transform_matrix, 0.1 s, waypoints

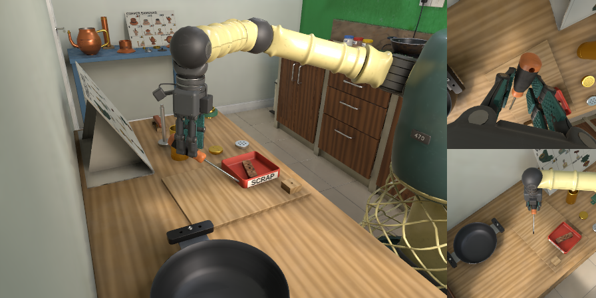R 873 -117 167, 3 -4 -100, -65 -76 1, 33. Base. Camera 1088 576 531, -36 -81 -46, -92 40 0
matrix: 0.757 -0.653 0.033 0.873 -0.651 -0.758 -0.042 -0.117 0.052 0.010 -0.999 0.167; gripper: 0.033
base: 0.000 0.000 0.000

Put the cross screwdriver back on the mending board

matrix: 0.569 -0.821 -0.050 0.876 -0.819 -0.571 0.052 -0.145 -0.071 0.011 -0.997 0.149; gripper: 0.000
